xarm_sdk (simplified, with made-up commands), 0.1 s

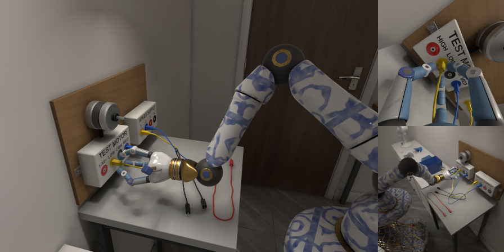R 676 172 113, 93 35 -9, 35 -80 49, 26, tips 0 -21 147, 18 11 147, -18 10 147. Camera 206 516 505, 52 -74 -43, -81 -58 2
arm.set_servo_cartesian([675.5, 172.1, 112.7, 100.8, -59.9, 101.3])
arm.set_gripper_position(154)
arm.move_thumb(0.0, -20.8, 146.9)
arm.move_index(17.9, 10.9, 146.9)
arm.move_middle(-18.1, 10.4, 146.5)

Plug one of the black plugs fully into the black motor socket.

arm.set_servo_cartesian([670.0, 169.9, 113.5, 104.8, -59.7, 97.8])
arm.set_gripper_position(153)
arm.move_thumb(0.0, -20.3, 146.9)
arm.move_index(18.0, 9.9, 146.9)
arm.move_middle(-18.5, 11.0, 146.8)
